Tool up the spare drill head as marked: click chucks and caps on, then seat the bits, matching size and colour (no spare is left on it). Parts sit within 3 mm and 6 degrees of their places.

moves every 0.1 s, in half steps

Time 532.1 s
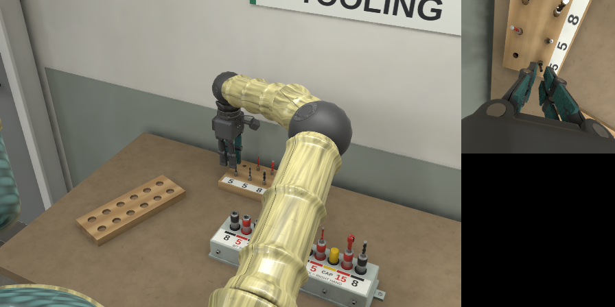C534 R495714560500600500453500412015e537625452

R499510498
R500506500
R500504500
hold
R499500498500500500484
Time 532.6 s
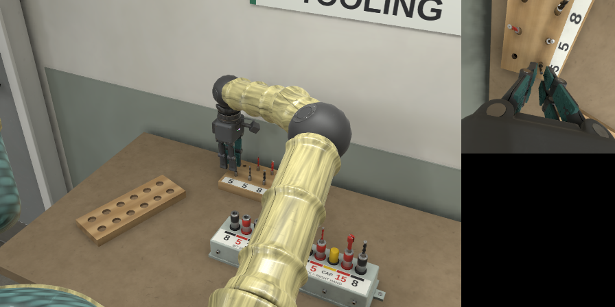C534 R495716560500600500453500412015e537626452

hold
R498498501
hold
hold
hold
R499488498
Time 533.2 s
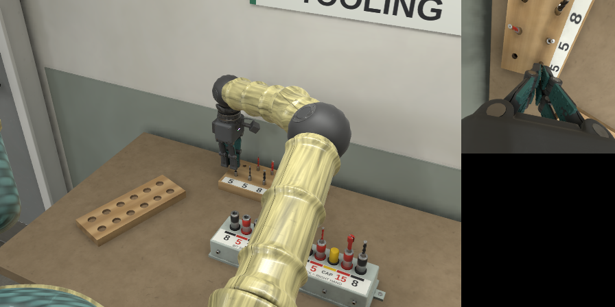C534 R495716560500600500453500412003e537626452

R499472498
R499446498e508482492
R501426493
R511424469
R520434441
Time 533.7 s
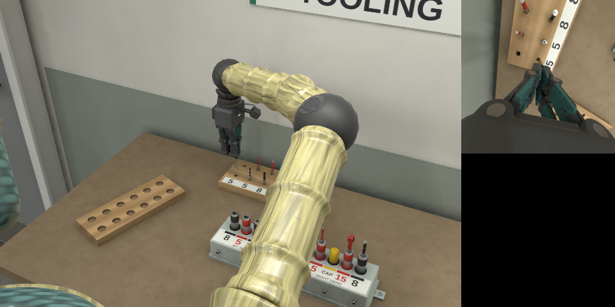C534 R496702558500600500452500412003e541619448

R529452416e577450442
R532468403e586460436
R534476398e586466432
R533476396e583470429
R533476396e577474427
